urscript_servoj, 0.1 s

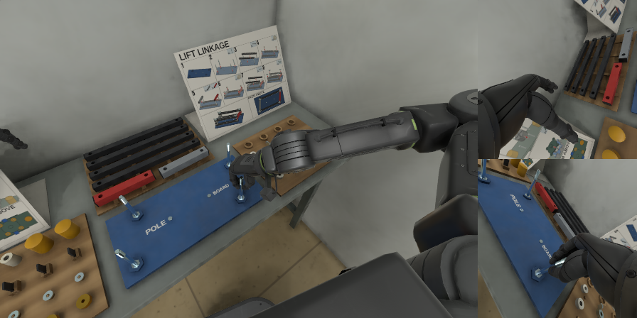R joints 90 64 -109 137 46 -48 50, 404 -136 81, 2 2 -100, 78 63 3, 3, tips 13 30 104, 19 45 105, 6 46 105, -8 36 49, -18 35 44. L joints 128 71 -124 106 93 -53 15, 528 321 223, -1 0 -100, -94 33 0, 81, tips 13 11 103, 20 -89 104, 5 -89 105, -8 -34 55, -18 -33 50. Torso joints 657. Base. Head -20 50. Camera 125 -26 543, 60 -22 -77, -34 -94 0
servoj([1.5678, 1.1198, -1.9028, 2.3947, 0.8049, -0.8402, 0.8741]) # right
rq_move(246) # right
set_thumb([0.013, 0.030, 0.104]) # right
set_index([0.019, 0.045, 0.105]) # right
set_middle([0.006, 0.046, 0.105]) # right
set_ring([-0.008, 0.036, 0.049]) # right
set_little([-0.018, 0.035, 0.044]) # right
servoj([2.2341, 1.2455, -2.1606, 1.8571, 1.6197, -0.9316, 0.2673]) # left
rq_move(0) # left
set_thumb([0.013, 0.011, 0.103]) # left
set_index([0.020, -0.089, 0.104]) # left
set_middle([0.005, -0.089, 0.105]) # left
set_ring([-0.008, -0.034, 0.055]) # left
set_little([-0.018, -0.033, 0.050]) # left
set_torso([0.657])
set_base([0.000, 0.000, 0.0000])
set_head([-0.3521, 0.8692])

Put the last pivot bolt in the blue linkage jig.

servoj([1.5687, 1.1201, -1.9025, 2.3950, 0.8061, -0.8407, 0.8738]) # right
rq_move(255) # right
set_thumb([0.011, 0.035, 0.103]) # right
set_index([0.019, 0.043, 0.104]) # right
set_middle([0.005, 0.042, 0.103]) # right
set_ring([-0.008, 0.035, 0.049]) # right
servoj([2.2362, 1.2363, -2.1606, 1.8643, 1.6037, -0.9297, 0.2966]) # left
set_thumb([0.013, 0.008, 0.104]) # left
set_index([0.020, -0.085, 0.105]) # left
set_middle([0.005, -0.086, 0.105]) # left
